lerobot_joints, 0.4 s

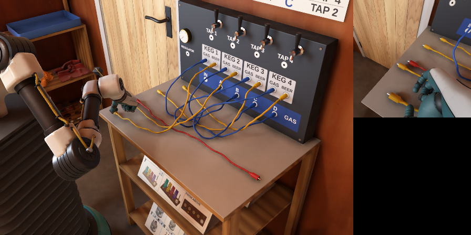R joints -21 42 137 29 -66 59, 355 -256 32, 1 44 -90, 95 -29 -14, 14, tips 18 26 107, 17 68 108, 7 43 74, -10 40 66, -21 40 59. Torso joints 296. Base. Camera -508 -947 754, 73 37 -58, 42 -90 -4
{"j1.pos": -21.4, "j2.pos": 42.4, "j3.pos": 137.4, "j4.pos": 29.4, "j5.pos": -65.5, "j6.pos": 58.5, "grip.pos": 15, "thumb_x.pos": 17.5, "thumb_y.pos": 26.2, "thumb_z.pos": 106.6, "index_x.pos": 17.1, "index_y.pos": 67.8, "index_z.pos": 107.7, "middle_x.pos": 6.7, "middle_y.pos": 43.4, "middle_z.pos": 74.1, "ring_x.pos": -9.9, "ring_y.pos": 40.0, "ring_z.pos": 66.0, "little_x.pos": -21.2, "little_y.pos": 39.5, "little_z.pos": 59.1, "t1.pos": 295.8, "forward.pos": 0.0, "left.pos": 0.0, "turn_left.pos": 0.0}

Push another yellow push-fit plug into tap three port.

{"j1.pos": -20.3, "j2.pos": 24.9, "j3.pos": 136.5, "j4.pos": 18.6, "j5.pos": -66.7, "j6.pos": 49.6, "grip.pos": 16, "thumb_x.pos": 17.7, "thumb_y.pos": 26.1, "thumb_z.pos": 106.6, "index_x.pos": 17.3, "index_y.pos": 67.9, "index_z.pos": 107.8, "middle_x.pos": 6.7, "middle_y.pos": 43.7, "middle_z.pos": 73.5, "ring_x.pos": -9.9, "ring_y.pos": 40.5, "ring_z.pos": 65.5, "little_x.pos": -20.9, "little_y.pos": 39.5, "little_z.pos": 59.1, "t1.pos": 295.8, "forward.pos": 0.0, "left.pos": 0.1, "turn_left.pos": 0.0}
